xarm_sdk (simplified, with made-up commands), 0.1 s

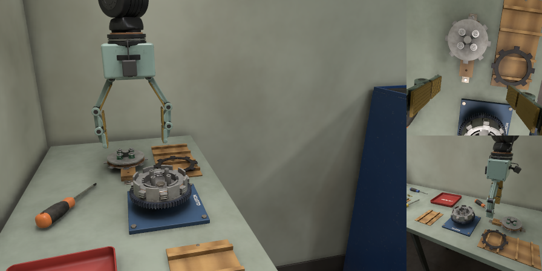R 935 -111 117, -2 1 -100, -78 -63 1, 138. Base. Camera 429 524 395, 42 -85 -32, -90 -44 0
arm.set_servo_cartesian([935.0, -111.0, 117.4, 179.6, 0.9, -51.0])
arm.set_gripper_position(666)
base.move(0.0, 0.0, 0.0)

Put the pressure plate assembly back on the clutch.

arm.set_servo_cartesian([980.3, -142.3, 101.4, 180.2, -0.2, -51.0])
